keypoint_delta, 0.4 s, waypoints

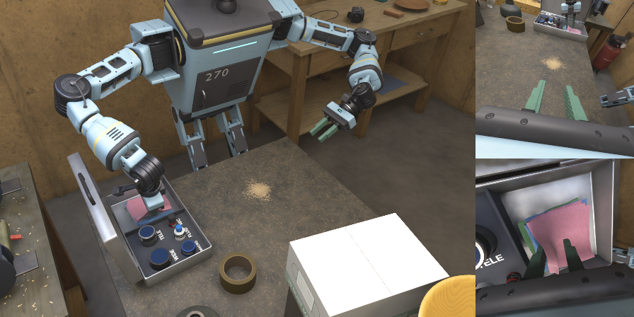R -273 881 806, -15 95 26, -48 -30 82, 32. L 269 783 1046, -76 47 -44, -50 0 87, 34. Base. Camera 930, 0 65 76, 100 0 0

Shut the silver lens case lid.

R516488484498501500497501500 B500500500
